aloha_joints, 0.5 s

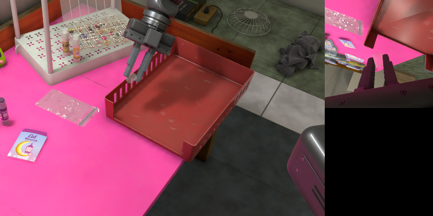R joints -1 91 34 58 -3 60 19, 600 313 118, -48 45 -75, -23 -89 -39, 18. Camera -167 520 766, 68 -26 -68, -26 -96 11
[-0.016, 1.585, 0.597, 1.011, -0.047, 1.046, 0.323, 0.17]

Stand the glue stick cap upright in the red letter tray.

[0.085, 1.645, 0.592, 1.061, 0.094, 1.107, 0.491, 0.11]
